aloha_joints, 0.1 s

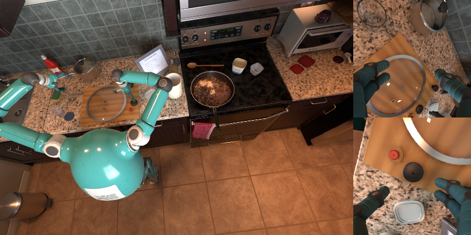R joints 117 66 -77 113 -72 91 -137, 429 -137 102, 0 -1 -100, 86 50 -1, 74, tips 0 -46 146, 12 45 146, -12 45 146. L joints 158 92 -111 114 -72 70 11, 495 254 255, 50 -16 -85, 64 -60 49, 74, tips 0 46 146, 12 -45 147, -12 -45 147. Torso joints 437. Base. Camera -286 -486 1124, 44 3 -90, -10 -99 -8
[2.761, 1.604, -1.945, 1.983, -1.261, 1.230, 0.184, 0.59, 0.000, 0.046, 0.146, 0.012, -0.045, 0.147, -0.012, -0.045, 0.147, 2.046, 1.148, -1.345, 1.974, -1.249, 1.580, -2.391, 0.59, 0.000, -0.046, 0.146, 0.012, 0.045, 0.146, -0.012, 0.045, 0.146, 0.437, 0.000, 0.000, 0.000]

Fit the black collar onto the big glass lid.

[2.761, 1.608, -1.945, 1.983, -1.261, 1.231, 0.182, 0.59, 0.000, 0.046, 0.146, 0.012, -0.045, 0.147, -0.012, -0.045, 0.147, 2.047, 1.145, -1.345, 1.973, -1.249, 1.580, -2.388, 0.59, 0.000, -0.047, 0.146, 0.012, 0.045, 0.146, -0.012, 0.045, 0.146, 0.437, 0.000, -0.002, -0.002]
